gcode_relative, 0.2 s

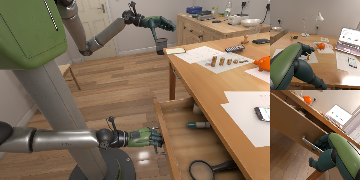R 448 -12 17, 41 25 -88, 81 34 48, 25, tips 16 30 122, 21 67 124, 4 73 124, -12 79 122, -27 81 109. L 464 404 375, 61 -49 -63, -76 -60 -26, 96, tips 15 12 123, 21 -106 124, 4 -106 125, -13 -107 122, -28 -104 102. Camera 551 -385 570, -30 77 -56, 95 27 -14

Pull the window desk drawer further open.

T1 G91 G1 X0.0 Y0.0 Z0.0 A0.0 B0.0 C0.0 S48.1
